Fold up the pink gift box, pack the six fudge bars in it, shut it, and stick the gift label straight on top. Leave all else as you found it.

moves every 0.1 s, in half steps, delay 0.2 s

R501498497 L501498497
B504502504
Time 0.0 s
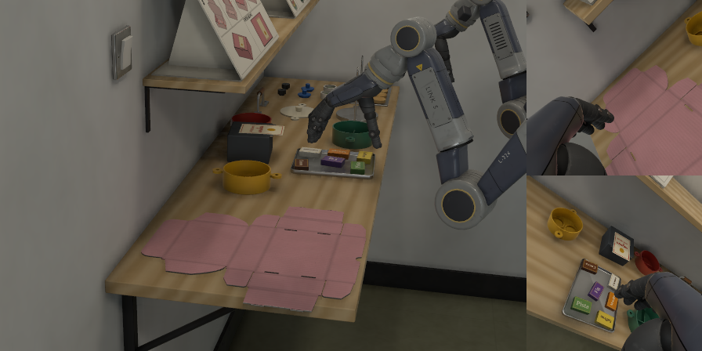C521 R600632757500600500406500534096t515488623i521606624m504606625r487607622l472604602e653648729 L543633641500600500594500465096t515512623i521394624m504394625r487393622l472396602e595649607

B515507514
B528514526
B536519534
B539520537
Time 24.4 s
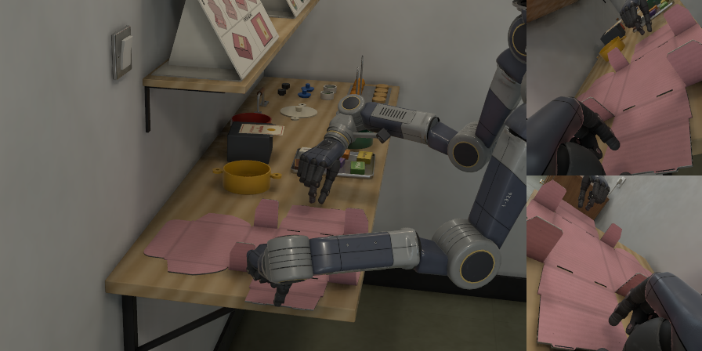C521 R535693708481594472447466422015t515525624i515568625m506544575r490540566l479539560e621658706 L511693598494594534516535408015t515474624i515432625m506456574r490460566l478461560e588659573

R498498482 L504498516
R498498482 L504496516
R499498486t501503500 L505496511
R500496492 L504496507
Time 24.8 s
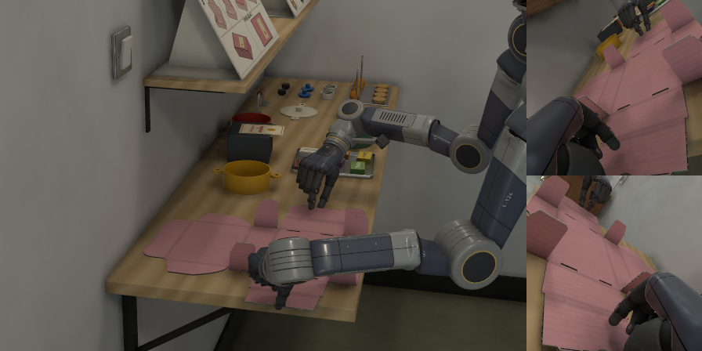C521 R535694705481594472447466422018t514522625i515568625m506544575r490540566l479539560e621659704 L512694601494594533516534407018t514477624i515432625m506456574r490460566l478461560e589659574

R501492494t502506499 L503492505t503495500
R502486493498500500500t503508499 L503486503t503493499
R502480491495500503500t503509499 L503480505506502501500t504491499
R502476491493500506500t503508499 L504478507509502502500
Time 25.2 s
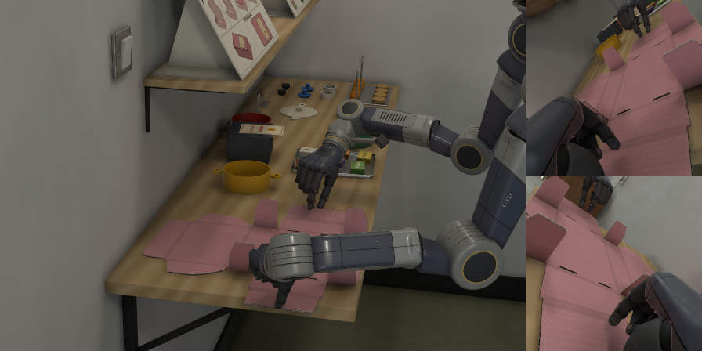C521 R535694704481594473447467422020t513520625i515568625m506544575r490540566l479539560e621659704 L512693602494594533516534407021t513480625i515432625m506456574r490460566l478461560e590660574

R501474489491500506500t503510498 L504476509511500501500t504490499
R500476490491500504500t504511498 L507478511510500500500t504489498
R500486490t504512498 L506486509t504487498
Rt505513498 Lt505486498
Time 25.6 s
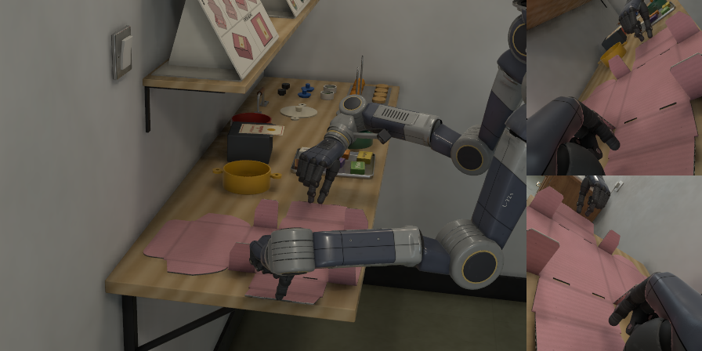C521 R535689703478593469448462424020t513520625i515568625m506544575r490540566l479539560e622659704 L512689603493592537515538409021t513480625i515432625m506456574r490460566l478461560e589660574

Rt505514498 Lt505486498
Rt505514497 Lt506485498
R501500494496500501500t505515497 L504502507504500501500t506485497
R501494489493500504500t506515497 L504496509509500502500t506485497
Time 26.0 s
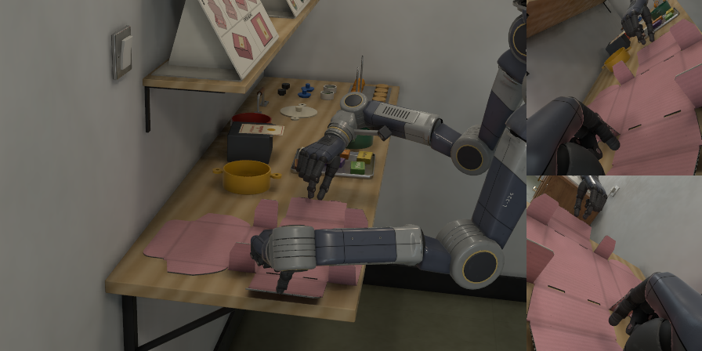C521 R534687703477592468448461424019t513521625i515568625m506544575r490540566l479539560e622659704 L512687604493592539515540409020t513479625i515432625m506456574r490460566l478461560e589660574

R501488485489500507500t506515497 L505488513513500501500t506484497
R499486480487498507500t506515497 L507486519515502501500
R499488478489498507500t506515497 L508488523513502501500t505484497
R498492474491500504500 L508492525510500500500
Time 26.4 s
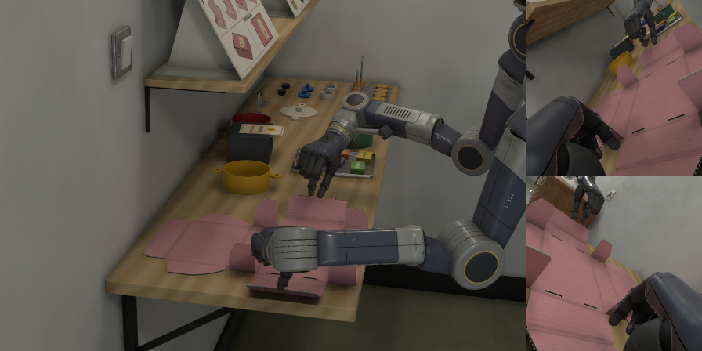C521 R534685702475590465449457426017t514523624i515568625m506544575r490540566l479539560e622660703 L512685604492590543515543411018t515477625i515432625m506456574r490460566l478461560e590660574

R495496472492500502500 L509498527508500500500
R496496474t502502500 L506496525t502497499
R497490478t497492502 L505490521t497509502
R499490480499500502500t496489503 L509490518t496512502
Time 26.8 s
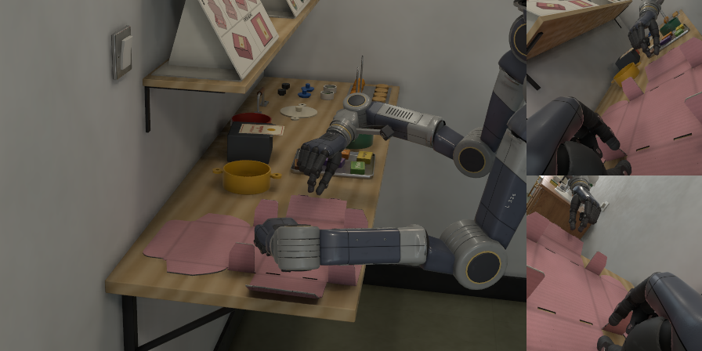C521 R534682697473587460450451428003t519537622i515568625m506544575r490540566l479539560e623660701 L514682609492587548514549414003t519462622i515432625m506456574r490460566l478461560e591660576

R500494484t496490502 L508494515t496511502
R500496490 L504496509
R500496500 L500496500
R504490517505500497500 L497490480496500499500
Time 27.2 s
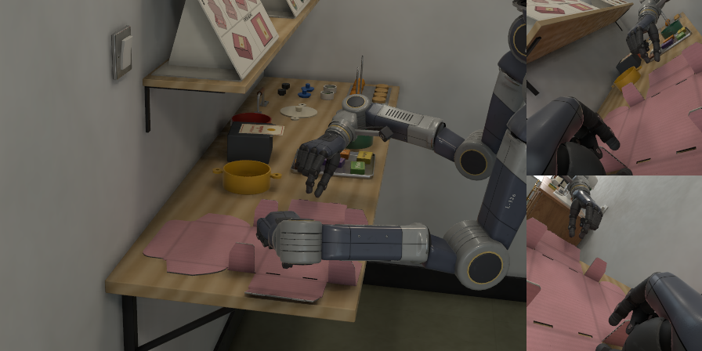C521 R533681693472587459451450428013t516528624i515568625m506544575r490540566l479539560e623661700 L515681613491587549514550414013t516472624i515432625m506456574r490460566l478461560e593661577

R509486537509500494500t500499500 L492486461489500499500
R513500552509500494500 L489500449489500499500
R514522558 L488522443
R512536549502500500500 L490536451498500499500
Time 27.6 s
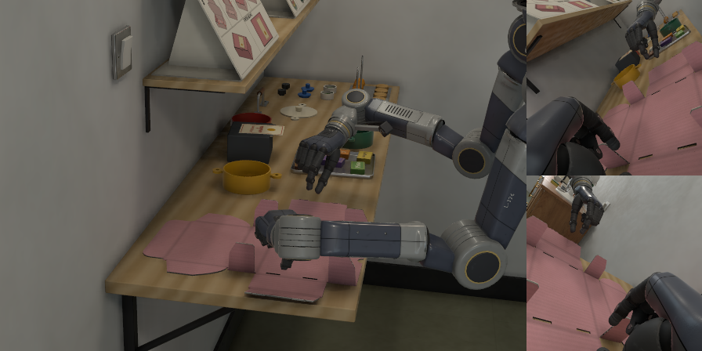C521 R533679697474589462450454427015t515526624i515568625m506544575r490540566l479539560e622660702 L514679609492588546514547413015t515474624i515432625m506456574r490460566l478461560e591660576

R509536535 L493536465
R506522517 L499522480
hold
hold
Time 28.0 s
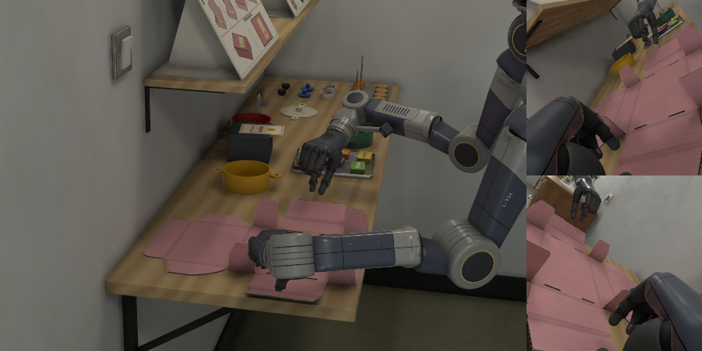C521 R535686707475590464449456426015t515525624i515568625m506544575r490540566l479539560e621658705 L511686599493590544515544412015t515474624i515432625m506456574r490460566l478461560e587659573

R502498500
R501504498 L500504502
R500524492496500501500 L499528506502500501500
R498544484495500503500 L500546510507500502500
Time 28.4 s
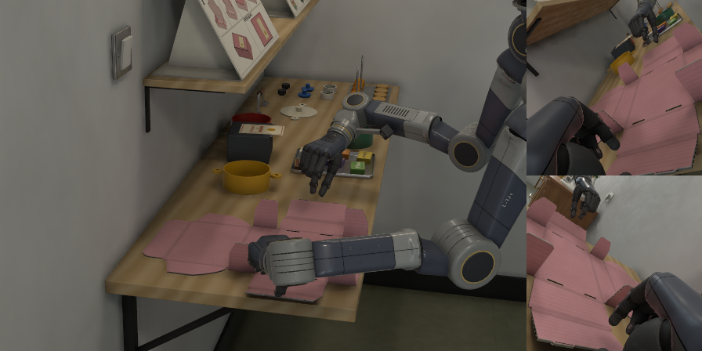C521 R536687708475590464449456426015t515525624i515568625m506544575r490540566l479539560e621658706 L511687598493590544515544411015t515474624i515432625m506456574r490460566l478461560e587659572

R496536476 L505538519
R495516470499500502500 L507516527
R496500468499500502500 L509500529502500501500
R497492470497502503500 L509490529504500501500
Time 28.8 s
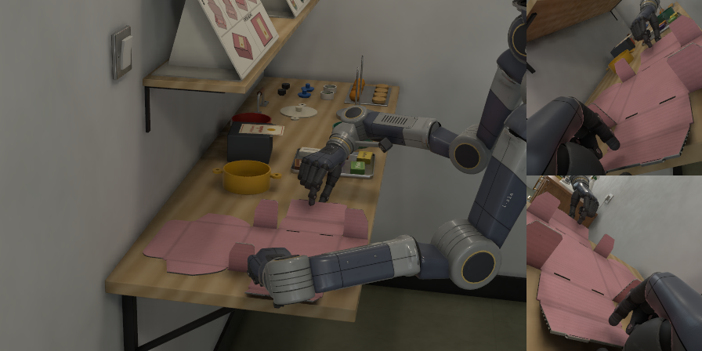C521 R535694704474589462450453427015t515525624i515568625m506544575r490540566l479539560e622659703 L511694602492588546514547413015t515474624i515432625m506456574r490460566l478461560e589659574

R498480476495500503500 L508480523506500501500
R497468480493500504500 L507470519507500502500
R497464480t500501500 L507466521504500501500
R498468476 L508466523
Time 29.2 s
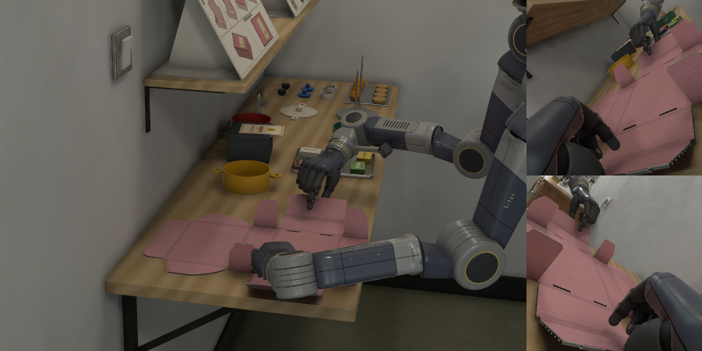C521 R534692699472587459451451428016t515525624i515568625m506544575r490540566l479539560e622660701 L513692607492587549514549414016t515475624i515432625m506456574r490460566l478461560e591660575

R497472470504500499500 L509470527498500499500
R494476468507500496500 L510476531494500499500
R492480467509500494500 L508482533489500499500
R492486467509500494500t501504500 L508488531489500499500t502496500
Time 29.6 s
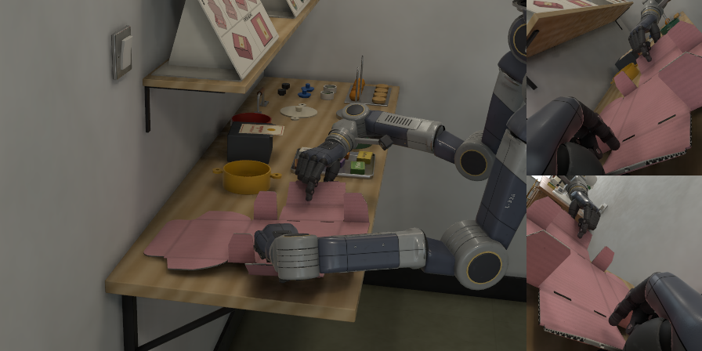C521 R533685694472587459451450429016t515524625i515568625m506544575r490540566l479539560e623661699 L514685612492587549514550415017t515476624i515432625m506456574r490460566l478461560e592661576

R496494474507500496500t503507499 L506494523491500498500t503493499
R500500492503500497500t503508499 L504500509t503492499
R506514517t503509499 L498512482t503491499
R512526542498500500500t503509499 L491524455502500501500t503491499
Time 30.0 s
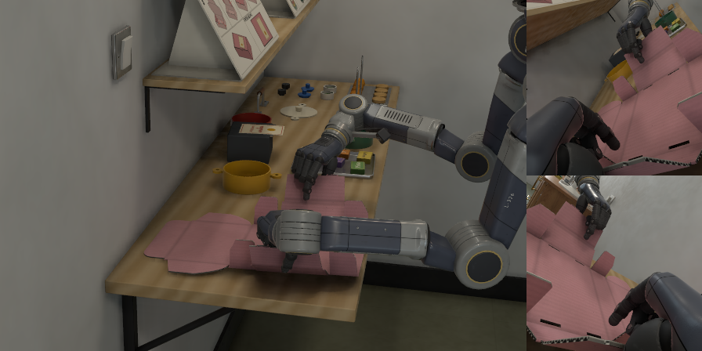C521 R531682688475590465449457426020t513520625i515568625m506544575r490540566l479539560e623661698 L515683617493590543515543411020t513480625i515432625m506456574r490460566l479461560e593661578

R514530558t503507499e500494525 L488528441
R515524562 L489526437
R515506562504500499500t500498500 L489508437496500499500t500502500
R514482558505500497500t499496501 L488482441491500498500t499504500
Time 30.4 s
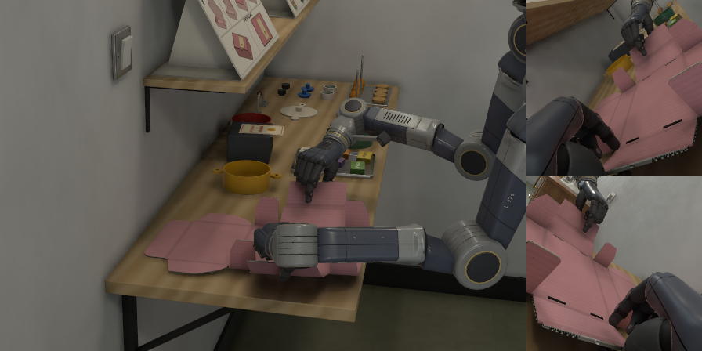C521 R533688698475590464449457426011t516530624i515568625m506544575r490540566l479539560e623660702 L513688608492590543514544411011t516471624i515432625m506456574r490460566l478461560e590660575

R510450541507500494500t498496501 L492450461491500498500t499504501
R504426516509500494500 L498424484491500498500
R499414486509500496500t499499500 L503414514489500499500
R495420464507500494500 L509420535491500498500
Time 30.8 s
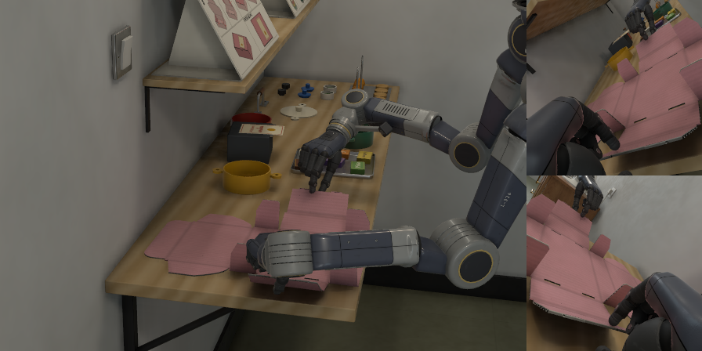C521 R535684708477592467448460425014t516527625i515568625m506544575r490540566l479539560e621658706 L511684598493592539515540410014t516474624i515432625m506456574r490460566l478461560e587658573

R495450472 L509450527496500499500
R497482488 L504482509
R501498498500500500500
hold
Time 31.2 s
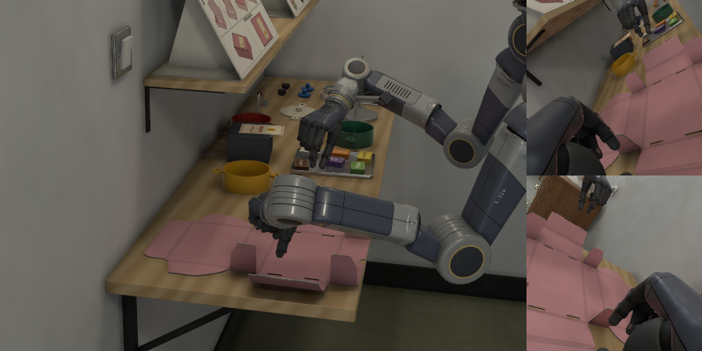C521 R535668704481594472446466423015t515526625i515568625m506544575r490540566l479539560e618657708 L511669602494594534515534407015t515475625i515432625m506456574r490460566l478461560e584657574

R502500493t500496500i500504500 L500500502499502502500t500498500
R497504464509498502500t500488500i500512500 L491502521490508511500t500493499i500504499m500500499r500500499l500500499
R493512430517494502500t500483500i500517500 L481504540480516519500t500498500i500502500m500501500r499500500
R492518399523492501500t500487500 L477506549477520524500m500501500
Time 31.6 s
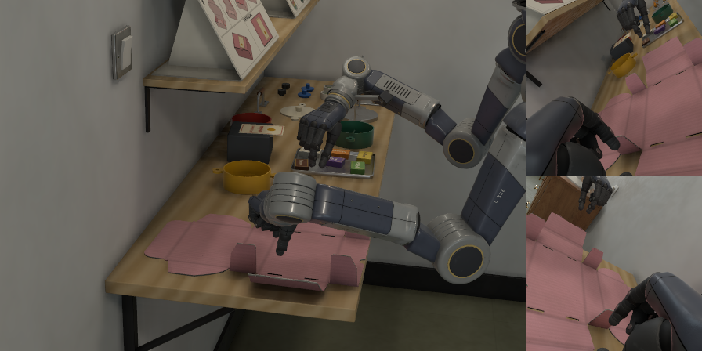C521 R534668703481594472446466423016t515525625i515569625m506544575r490540566l479539560e618657707 L511668602494594533515534407015t515474625i515432625m506456574r490460566l478461560e584657574

R489520381527494502500 L474508552478520526500m500500501r500500501l501500500
R489522371530494503500 L471514559480518528500
R491526370530492503500 L467518568481518530500m500499500
R492542383528494503500 L464524573481518531500t500501500
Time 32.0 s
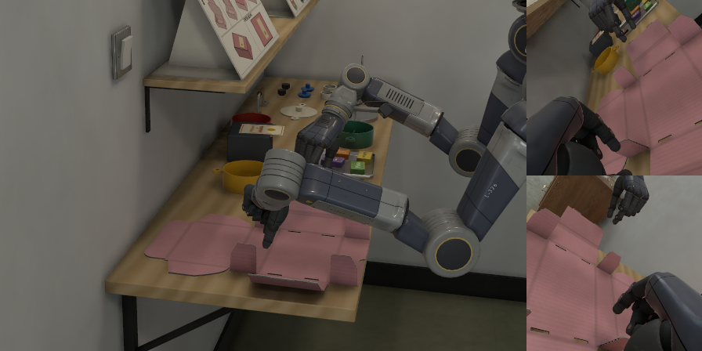C521 R532672683481597487450479416040t515509625i515585625m506544575r490540566l479539560e619660701 L506670612482596520497520402011t515472625i515434625m506457574r490460566l478461559e580655576

R493560403524496506500 L464528571484518529500
R495584439518498506500 L476544551489512521500
R500596473512502505500 L488556528495506512500
R502586493 L498554509
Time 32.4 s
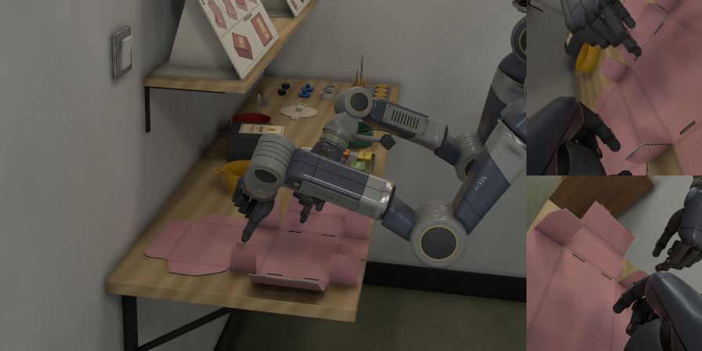C521 R529684657478597509455498411041t515508625i515585625m506544575r490540566l479539560e620662693 L496677628462592510480502402013t515473625i515434625m506456574r490460566l479461559e577653581

R502566501 L502542501500500502500
R501536504 L502524500500500502500
Rt501502500
R502536508
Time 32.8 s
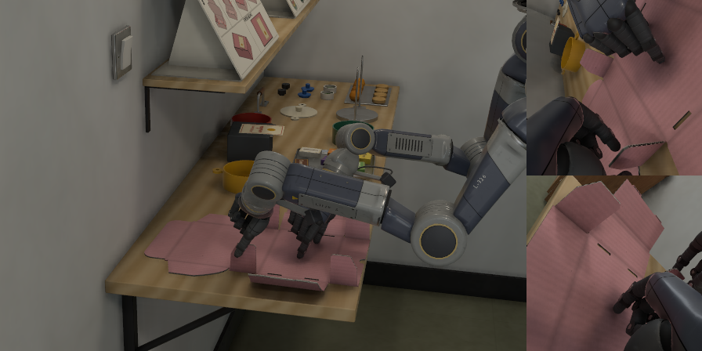C521 R529696655476596512454500411043t514507624i515585625m506544575r490540566l479539560e623663691 L495686630459591509478500402013t515473625i515434625m506456574r490460566l479461559e579654581

R502536508
Rt503503501i502500501
Rt503504501
Rt504504501 L496502501
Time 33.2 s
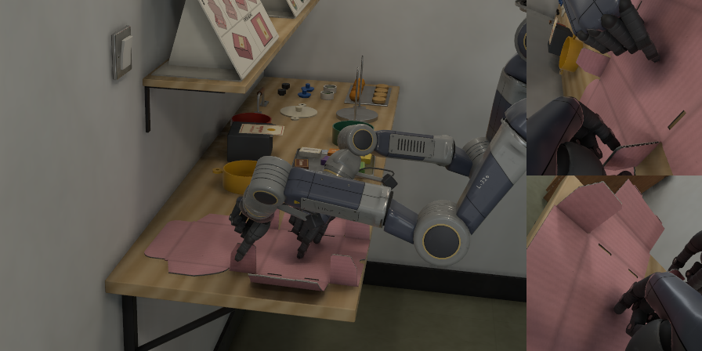C521 R529696655475596512454499411043t513506624i514585625m506544575r490540566l479539560e623663691 L495688630458590509478500402013t515473625i515434625m506456574r490460566l479461559e579654582

Rt504505501i502501501 L494502501
Rt505505501i503501501
hold
Rt504503500i502500500
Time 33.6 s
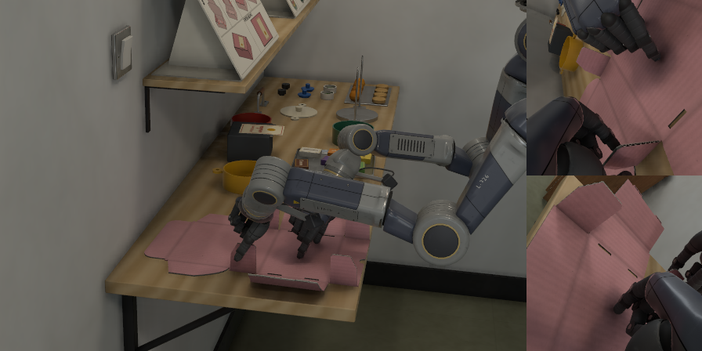C521 R529696655475596512454499411043t513506624i514585625m506544575r490540566l479539560e623663691 L495687630458590509478500402013t515473625i515434625m506456574r490460566l479461559e578653582

Rt502509500i501492500m500500499r500500499l500500499
Rt502516500i501484499m500500497r500500497l500500497 Lt500494500i500504500
Rt502520499i502482499l501500497
Rt502516500i502486500m500500497r500500497 Lt500494500i500505500
Rt503512500i502490500m500500497r500500497l501501498 Lt500494500i500505500
Rt504506500i502494500m500500497l501500498 Lt500495500i501505500
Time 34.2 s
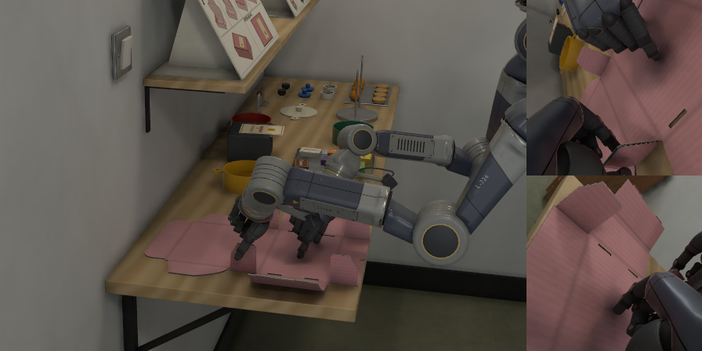C521 R529696655475596512454499411040t512509624i514584625m506544572r490540564l479539557e623663691 L495687630458590509478500402006t515468625i516437625m506456574r490460566l479461559e578653582

Rt504504500i502496500m500500497r500500497l500500498 Lt500495500i501505500
Rt503503500i501497500m500500497r500501498l500500498 Lt500494499i501505500
Rt503502501i501498501l500501499 Lt499494500i500505500
Rt503501501m500500501r500501500l500500501 Li500505500
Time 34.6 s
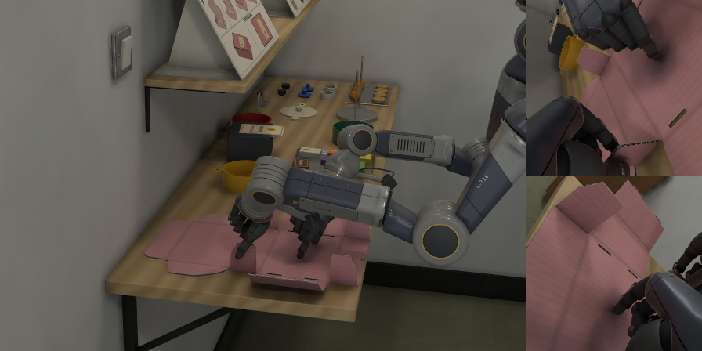C521 R529696655475596512454499411038t512510624i514584625m506544568r490540560l479540555e623663691 L495687630458590509478500402000t515462625i516443626m506456574r490460566l479461559e578653582

Ri501499501m500500502r500500502 Lt501486494i502514494m500500499r500500499
Rt503500501m500500503l500500502 Lt504470484i506529483m500500497r500500497l500500498
Rm500500503r500500502l500500502 Lt507457472i510540471
Ri501500500r500500502 Lt506459473i509539472m500500497r500500497l501500497
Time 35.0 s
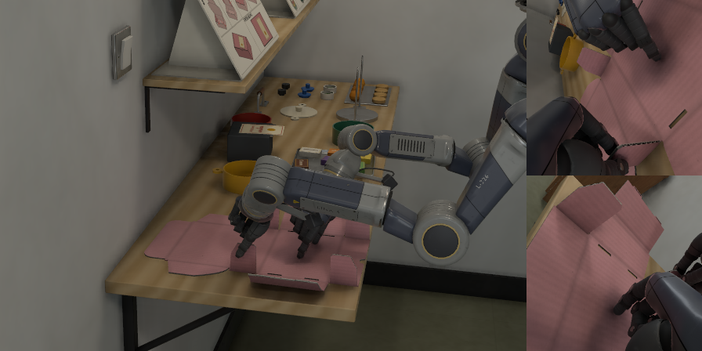C521 R529696655475596512454499411038t511510624i514584625m506544568r490541561l479540555e623663691 L495687630458590509478500402000t515459625i516446626m506456574r490460566l479461559e578653582

Rm500500502l500499502 Lt506460474m500500497r500500497
Rt504499500r500500502 L498502500i509540472m500500497r500500497l501499498
Rm500500501 Lt506461475m500500497r500500497l500500498
hold
